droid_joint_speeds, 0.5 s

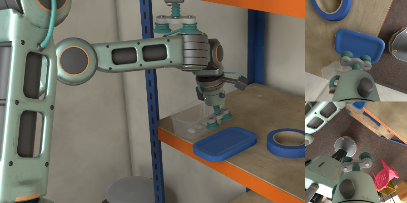R joints 163 -16 15 63 72 -105 81, 479 -96 385, 0 7 -100, 73 -68 -5, 40. L joints 113 -14 29 33 50 -59 64, 732 59 68, 19 -4 -98, -98 0 -19, 40. Torso joints 633. Camera -47 -740 606, 54 75 -39, 79 -61 -7

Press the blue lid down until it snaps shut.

[0.01, 0.00, 0.01, 0.01, 0.01, 0.00, 0.00, 0.00, -0.22, -0.13, -0.58, -0.40, -0.57, -0.75, 0.51, 0.00, 0.000]
